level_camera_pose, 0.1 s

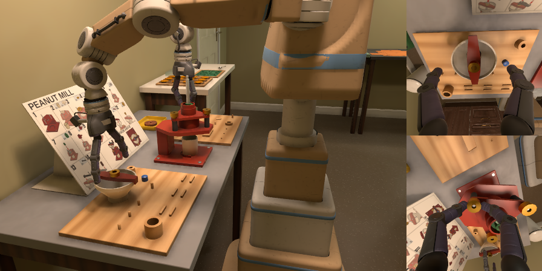R -72 295 1060, -1 100 0, 73 0 -68, 23, tips 0 -20 146, 0 19 147. L -247 366 725, 10 99 -2, 25 0 97, 126, tips 0 72 146, 0 -72 147. Base. Camera 478, -1 37 93, 100 2 0
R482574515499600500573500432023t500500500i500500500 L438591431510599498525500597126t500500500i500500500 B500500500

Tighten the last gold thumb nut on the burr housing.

R482574515500600500592500461029t500496500i500505500 Lt500499500
